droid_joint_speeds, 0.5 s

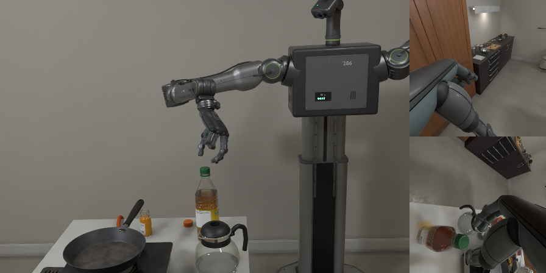R joints 9 79 120 75 -70 -25, 523 -525 1175, 18 -37 -91, 64 75 -17, 51, tips 18 21 148, 28 90 149, 8 90 149, -12 48 79, -25 46 71. L joints 46 120 138 92 -82 114, 433 413 1534, 49 -24 -84, -62 -77 -15, 114, tips 18 13 147, 25 -124 148, 5 -124 149, -15 -125 145, -33 -123 122. Torso joints 888. Camera 1987 -413 1656, -96 -8 -27, -7 100 -6

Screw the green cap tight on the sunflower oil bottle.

[0.25, -0.16, -0.48, 0.62, -0.46, -0.83, 0.57, 0.001, 0.000, -0.001, 0.000, 0.000, 0.000, 0.000, 0.001, -0.001, -0.002, 0.000, 0.001, 0.000, 0.000, 0.000, 0.01, -0.01, 0.00, 0.00, -0.01, 0.00, 0.00, 0.000, 0.000, 0.000, 0.000, 0.000, 0.000, 0.000, 0.000, 0.000, 0.000, 0.000, 0.000, 0.000, 0.000, 0.000, 0.000]
